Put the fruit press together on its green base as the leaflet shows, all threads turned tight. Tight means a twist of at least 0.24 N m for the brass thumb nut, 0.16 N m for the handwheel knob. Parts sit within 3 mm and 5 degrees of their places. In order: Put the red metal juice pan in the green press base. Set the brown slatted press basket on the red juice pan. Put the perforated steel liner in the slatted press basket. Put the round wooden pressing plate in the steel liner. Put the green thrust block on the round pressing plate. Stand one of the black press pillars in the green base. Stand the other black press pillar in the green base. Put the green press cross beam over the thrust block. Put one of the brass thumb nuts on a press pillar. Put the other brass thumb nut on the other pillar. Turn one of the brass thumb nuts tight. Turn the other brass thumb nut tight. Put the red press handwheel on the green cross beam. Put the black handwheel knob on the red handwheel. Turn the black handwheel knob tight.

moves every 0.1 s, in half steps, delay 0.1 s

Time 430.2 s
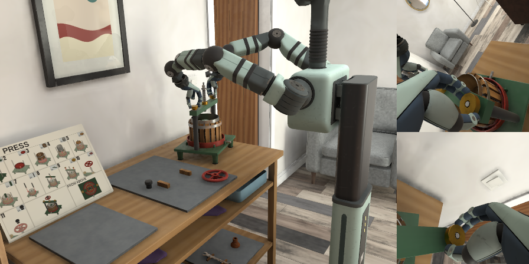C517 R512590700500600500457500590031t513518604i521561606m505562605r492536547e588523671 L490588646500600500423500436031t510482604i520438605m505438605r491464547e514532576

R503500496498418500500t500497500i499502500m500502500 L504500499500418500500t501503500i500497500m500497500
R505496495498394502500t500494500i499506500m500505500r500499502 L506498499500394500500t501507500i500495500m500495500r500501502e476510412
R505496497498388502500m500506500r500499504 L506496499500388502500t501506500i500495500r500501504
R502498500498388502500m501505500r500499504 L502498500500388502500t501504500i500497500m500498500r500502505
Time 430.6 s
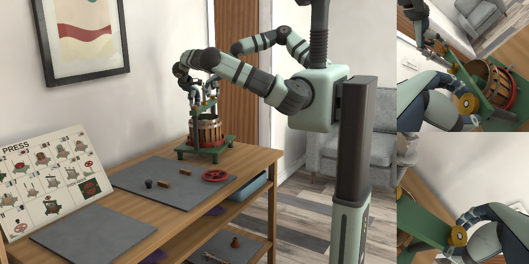C517 R512590699501600500420501560037t513515604i520563606m505565605r492536547e599520681 L491589646501600500463500407037t511485604i520436605m505435605r491464548e510532562

R500500502498388502500i500501500m501502500r500499505 L499498504502390500500r500501505
R499500504498390502500m500499500r500499504 L497500504502390500500r500501504e512482521
R499500504498390502500t500502500i500498500m500499500r500499504 L499498504500392502500t501498500i500501500m500501500r500500503
R502498502498392502500t500505500i500495500m500495500 L500498500500394502500t501495500i500505500m500505500
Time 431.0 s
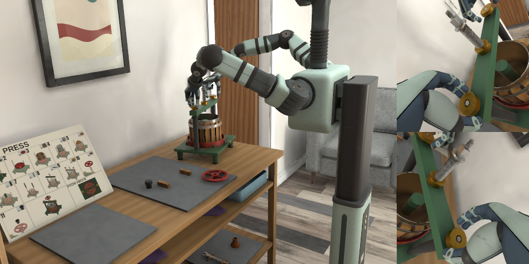C517 R512589700501600500404501472043t513512604i520567606m505568605r492534554e604526690 L491589646501600500552500415043t512488604i520433605m505433605r491466554e511530557

R504498499500398502500i500495500m500495500 L500496500500398502500
R507500497500430502500t500505500i500494500m500495500 L500498498500428502500t500495500i500505500m500505500
Rt499499500i500495500m500495500 Lt500496500i500504500m500505500e520488536
R503498494500500498500m500495500 L501498496500500500500t500501500i500504500
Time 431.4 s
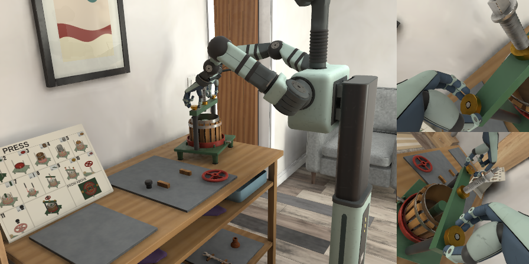C517 R512590701499600500438500422033t513516604i520561606m505563605r492533555e593537689 L490589647500600500592500460033t512484604i520438605m505438605r491466555e518524573

R501496492500508498500t500509499i499495499m500496499r500500499 L501498494500508500500t501495499i500501500m500502499
R501498494500524500500t502522495i499490497m500493497r500500498 L501500496500522500500t502482496i499506499m500506498r500500498
R503498496500542500500t503532489i498486495m499488495r500500497 L502500498500542500500t502472492i498511497m500511496
R503498496500554500500i498486496 L503498496500554500500t502471490i498513496m500512495r500500497
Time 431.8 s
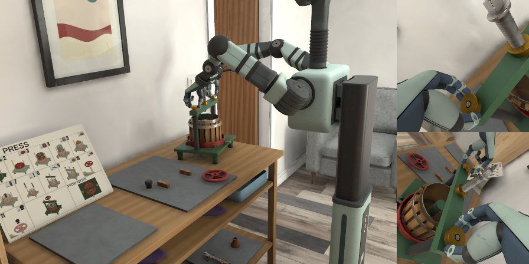C517 R513590700500600500428500430027t512518604i520557605m505558604r492533554e595536690 L490589647500600500586500449028t514481604i520441605m505441605r491466554e519523572

R501498496502556500500t503527491m499488496r500500498 L501498496502556498500i499513496m500513495
R501498496502570500500t503524492i498487496r500500498e533474506 L500500498500570498500t501475491i499512497m500512496r500500498
R501498496500588500500t503521494i499489497m501491497r500500498 L502500498500588500500r500500498
R503498496500598498500t503517496i499492498m501494498r500500498 L503498496500598500500t500478493i498510498m500510497r500500498
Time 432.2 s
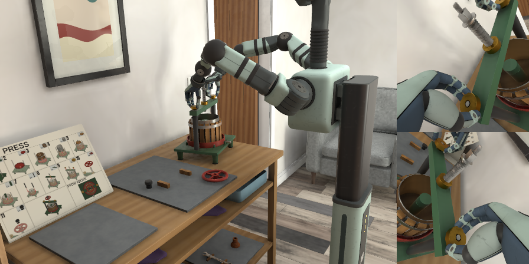C517 R512590700500600500404500472026t511519604i520557605m504559604r492534551e603528691 L491589646500600500552500415026t514480604i520441605m505441605r491466552e514526561

R503498496502602498500t503512498i499494499m501495499r500500498 L503498496500602498500t500483495i499507498m500508497r500500498
R503500496502604498500t503508498i499496499m500497499r500500498 L503500496500604498500t499488497i499505499m500506498r500499498
R504500499502604500500t504506499i499497499m500498500r500501498 L503500496500604500500t498492498i500503499m500504499r500499498
R506500499502602500500t504504499r500501499e430502438 L503500496500602500500t498493498i500504499r500499498
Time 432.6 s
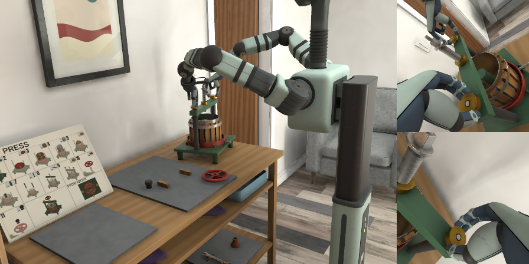C517 R512590700501600500411501546028t511519604i520558605m506560605r492534549e603522686 L491589646501600500478500402028t514480604i520440605m505440605r491466549e511530558

R506500499502602498500t503506499i499494499m500495499r500502500 L505500497500602500500t498491498i499506499m500506498
R505500497500576498500t502511498i499491498m499492498 L505498497500574500500t499484496i499510498m500510497r500499499
R505500495500532500500t501517496i498488497m499490497r500501500 L505498495500532500500t500479494i499511497m500512496
Rr500501499 Lt500479493i499512497
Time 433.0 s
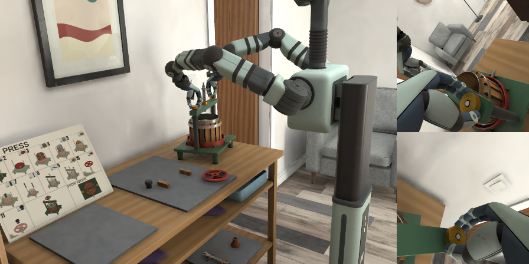C517 R512590700500600500453500589027t513519604i520558605m505560605r492536548e589523673 L490589646501600500426500432027t513480604i520440605m505440605r491464547e513532574

Rt501514496i498490497m500491497 Lt501477493i498514497m500515496
Rt500512497i499492498m500492497 Lt500482495i498511498m500512497
Rt500511497 Lt500485496i498509498m500511497
R507500495500502498500t500507499i499494499m500495499 Lt500490498i499506499m500507498
R507500497500504498500t500502500i499498500m500499500 L505498497500502500500t500497500i500501500m500502500
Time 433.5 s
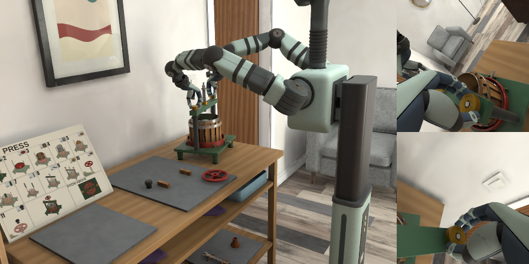C517 R512590700500600500454500589027t514520604i520558605m505560605r492536547e589523672 L491589646500600500426500433027t512480604i520441605m505440605r491464547e514532574

R507500497498506498500t500499500i499500500m499500500 L503498496500506500500t501500500i501500500m500499500
R507500497498506500500i499500500m500500499 L503500496500506500500i500499500
R507500497498492500500t500499500i500500499m500500499 L505500497500492500500t500500499m500499499
R504500499498450498500t500499500i500500499m500501500 L504500499500448500500t500501500i500499500
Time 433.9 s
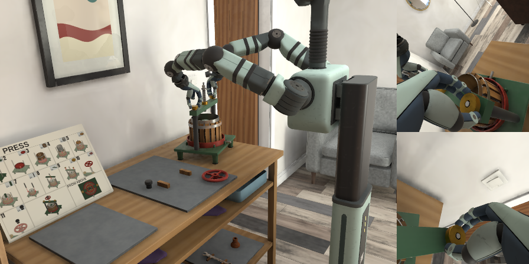C517 R512590700500600500457500590030t514519604i520561606m505562605r492536547e588523671 L490588646501600500423500436030t513481605i521439606m505438606r491464547e514532575

R505500497498408500500t500496500i500503500m500503500 L504500499500408500500t500504500i500497500m500497500
R505500497498392502500t499493500i500507500m500506500r500499503 L504496499500392502500t500507500i500493499m500494500r500501503e481504417
R503500496498388502500i500507500m501506500r500499504 L504496501500390502500i499493499m500494500r500501504
R500500500498386500500r500499504 L502498502500388500500i499497500m500497500r500501504
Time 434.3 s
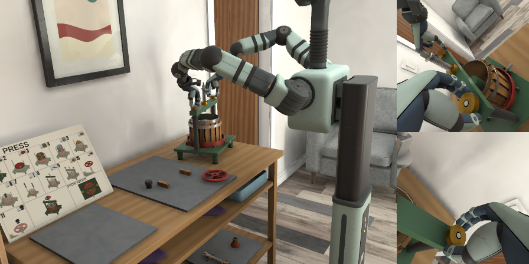C517 R513590700501600500417501555037t513515604i520564605m505566605r492536548e600521683 L491589646501600500469500405037t512485604i521436605m505434605r491464548e511531561

R500500502498388502500t500499500i500501500m501500500r500499504 L499500504500388500500m500501500r500501505
R502500502498388502500i500499500m500499500r500499504 L498498502500390502500r500501504
R502498500498390502500t500504500i500497500m500498500 L500498502502392502500t500496500i500502500r500501504
R502498498498396502500t500505500i500495500m500495500 L502498502502396502500t500495500i500505500m500504500r500500502e531476583
